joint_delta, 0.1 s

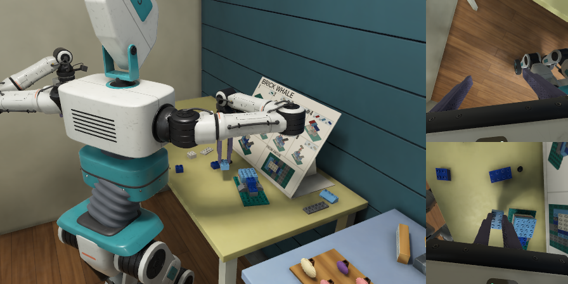R joints 93 55 -95 124 -90 86 35, 370 -206 878, 1 1 -100, 58 -82 0, 24. L joints 114 112 -88 134 -79 113 -155, 220 440 973, 0 0 -100, 0 -100 0, 128. Torso joints 322. Base. Camera -715 -742 1569, 78 42 -45, 48 -88 1

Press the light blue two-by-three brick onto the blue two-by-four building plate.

R508610498533503512417476 L500499501500501501501500 B500500500
